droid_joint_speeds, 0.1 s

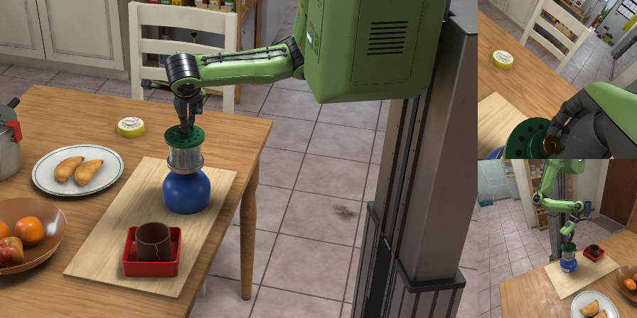R joints -12 35 110 -108 110, 310 -428 244, 2 1 -100, -27 -96 -1, 13, tips 11 31 124, 25 63 125, 6 57 123, -10 43 56. Torso joints 939. Base. Camera 395 953 1086, -13 -82 -56, -99 15 1

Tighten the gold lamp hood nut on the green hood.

[0.02, 0.01, 0.01, -0.03, -0.01, 1.00, -0.047, -0.096, 0.040, 0.013, 0.056, 0.020, 0.009, 0.023, 0.004, 0.000, 0.000, 0.000, 0.000, 0.000, 0.000, 0.00]
